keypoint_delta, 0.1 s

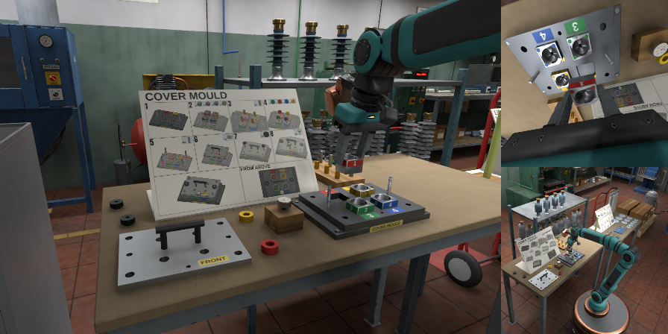R 224 184 673, -10 97 24, -92 0 -38, 46. Base. Camera 315, 0 30 95, 100 -1 0

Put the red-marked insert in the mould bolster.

R490537504489500497508501503
